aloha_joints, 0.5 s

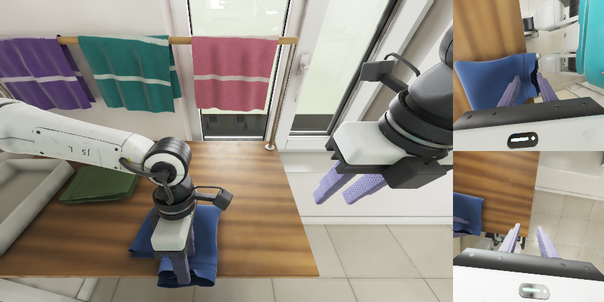R joints 121 57 -93 134 -71 93 -102, 334 -201 192, 17 0 -98, 0 -100 0, 46. L joints 102 29 -110 123 -71 73 -4, 267 87 32, -28 0 -96, -96 0 28, 45. Torso joints 271. Base. Head 0 42. Camera 154 0 467, 74 0 -67, 0 -100 0
[1.781, 0.506, -1.911, 2.139, -1.247, 1.277, -0.063, 0.36, 2.115, 0.987, -1.615, 2.338, -1.241, 1.621, -1.786, 0.36, 0.271, 0.000, 0.000, 0.000, 0.000, 0.734]

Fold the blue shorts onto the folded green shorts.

[1.743, 0.508, -1.908, 2.174, -1.202, 1.271, -0.043, 0.38, 2.115, 0.986, -1.614, 2.338, -1.241, 1.622, -1.786, 0.36, 0.271, 0.000, 0.000, 0.000, -0.002, 0.733]
